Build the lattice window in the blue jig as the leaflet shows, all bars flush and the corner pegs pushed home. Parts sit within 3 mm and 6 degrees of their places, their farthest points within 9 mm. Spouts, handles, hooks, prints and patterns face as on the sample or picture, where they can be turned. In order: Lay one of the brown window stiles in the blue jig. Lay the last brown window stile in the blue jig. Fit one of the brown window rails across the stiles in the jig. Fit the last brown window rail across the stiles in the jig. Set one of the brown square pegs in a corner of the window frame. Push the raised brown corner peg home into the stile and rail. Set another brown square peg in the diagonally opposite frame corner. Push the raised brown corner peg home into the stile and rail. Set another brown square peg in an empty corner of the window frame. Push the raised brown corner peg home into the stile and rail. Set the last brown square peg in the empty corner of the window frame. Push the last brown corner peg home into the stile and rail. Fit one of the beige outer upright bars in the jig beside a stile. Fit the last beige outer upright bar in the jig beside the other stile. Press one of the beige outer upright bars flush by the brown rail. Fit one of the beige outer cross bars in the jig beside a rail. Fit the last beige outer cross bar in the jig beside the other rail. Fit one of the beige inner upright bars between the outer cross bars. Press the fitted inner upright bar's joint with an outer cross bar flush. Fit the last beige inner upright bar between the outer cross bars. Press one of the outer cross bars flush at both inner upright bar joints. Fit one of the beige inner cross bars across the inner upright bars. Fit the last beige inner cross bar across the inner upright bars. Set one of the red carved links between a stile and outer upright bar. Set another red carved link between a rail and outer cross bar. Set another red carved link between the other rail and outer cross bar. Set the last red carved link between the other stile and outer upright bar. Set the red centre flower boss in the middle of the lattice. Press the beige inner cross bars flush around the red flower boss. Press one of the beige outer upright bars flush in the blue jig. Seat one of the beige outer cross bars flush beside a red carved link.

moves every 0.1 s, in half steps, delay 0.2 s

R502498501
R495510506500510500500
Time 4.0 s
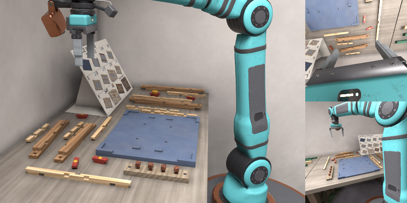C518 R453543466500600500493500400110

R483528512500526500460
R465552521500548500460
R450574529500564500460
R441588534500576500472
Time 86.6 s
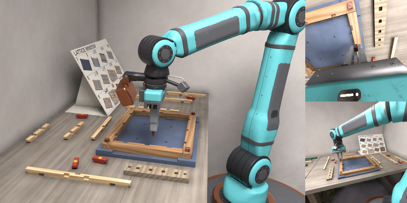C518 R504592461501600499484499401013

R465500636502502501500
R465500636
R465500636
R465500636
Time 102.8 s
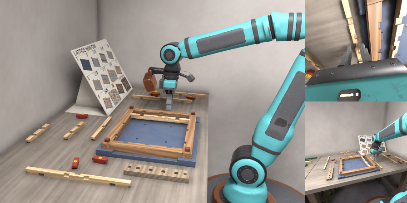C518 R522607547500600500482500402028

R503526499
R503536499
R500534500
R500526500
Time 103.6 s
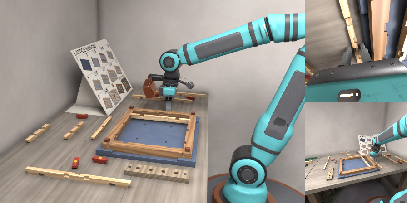C518 R522614547500600500482500402028

R500498500500500500472
hold
hold
hold
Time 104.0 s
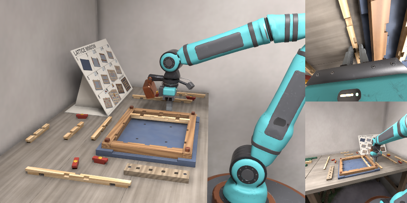C518 R522615547500600500482500402014

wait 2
R503470499
R502442496500498500500
R499414484499482502500
R495406469500462500500
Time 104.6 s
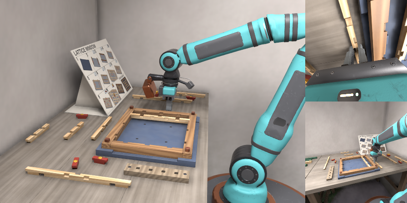C518 R522613547500600500482500402014

R489422450500440500500
R486446438500426500500
R485474430498418499500
R483486430498416499500
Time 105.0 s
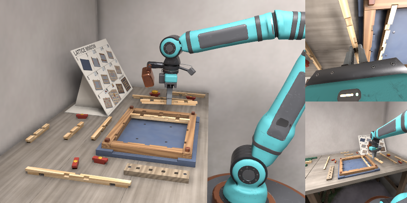C518 R521599541500600501504501400014

R483496430498416499500
R483498430498416499500
R484500428498414499500
R484500428498414499500
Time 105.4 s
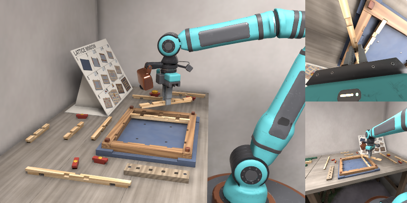C518 R517597530500600501550501414014

R482500427497414501500
R482500427497416501500
R482500427497416501500
R484500428500416500500
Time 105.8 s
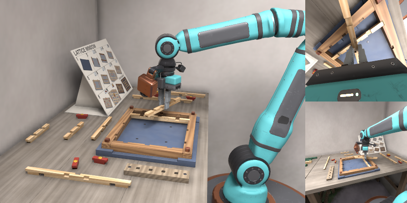C518 R514597518500600500585500448014

R483500430500414500500
R483498430500414500500
R483498430498414499500
R484500428498416499500
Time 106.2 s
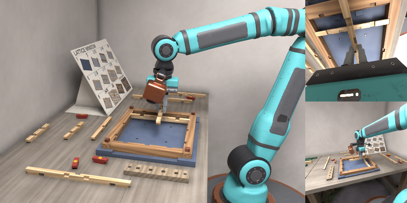C518 R511597506500600501600500495014

R484500428498416499500
R484498428500416500500
R483498430500416500500
R483498430500416500500
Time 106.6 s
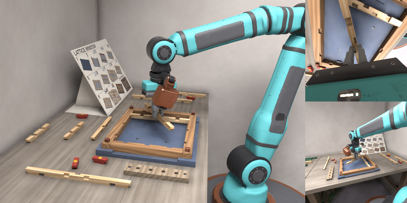C518 R508597494500600500590500543014

R483500430498416499500
R483502430498416499500
R483508430498416499500
R485516435500422500500
